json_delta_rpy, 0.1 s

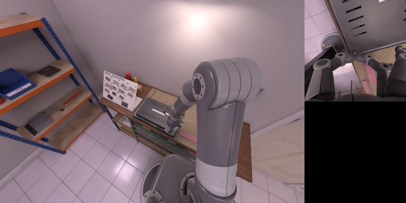R 384 212 956, 2 -1 -100, 93 -36 2, 1, tips 0 -14 158, 30 116 164, 0 10 160, -30 114 165. Base. Head 28 52. Camera 6 192 1743, 54 29 -79, 47 -88 0

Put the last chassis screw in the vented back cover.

{"arm": {"position": {"x": -0.3, "y": -0.2, "z": -2.6}, "rotation": {"roll": -0.2, "pitch": -0.7, "yaw": 0.0}, "grip": 0.00}}
